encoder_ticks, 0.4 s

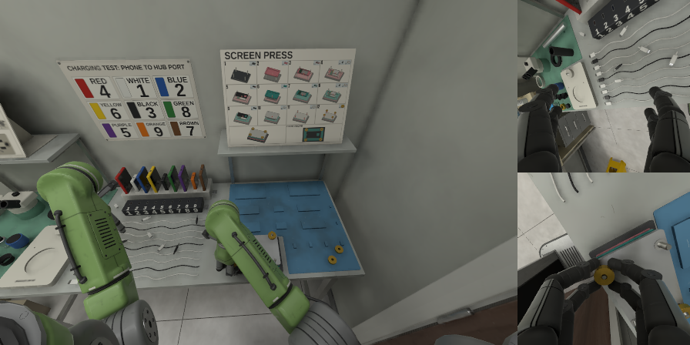R joints -45 -16 80 45 56 -143 122, 379 99 69, 0 -1 -100, 93 -37 0, 10, tips 19 -13 145, 18 13 145, -18 14 145, -18 -12 146. L joints 33 -29 96 63 116 130 163, 417 505 223, 19 47 -86, -26 -82 -50, 126, tips 18 74 147, 18 -74 146, -18 -74 146, -18 74 147. Torso joints 664. Base. Camera 116 5 718, 74 3 -67, 4 -100 0
1537,1869,2963,2565,2683,423,3440,10,19,-13,145,18,13,145,-18,14,145,-18,-12,146,2428,1717,3144,2764,3366,3531,3907,126,18,74,147,18,-74,146,-18,-74,146,-18,74,147,664,0,0,2048

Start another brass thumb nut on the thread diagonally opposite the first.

1536,1899,2882,2650,2741,353,2898,9,19,-12,145,18,13,145,-18,13,145,-18,-11,145,2428,1717,3144,2765,3366,3531,3907,126,18,74,147,18,-74,146,-18,-74,147,-18,74,147,665,0,0,2048
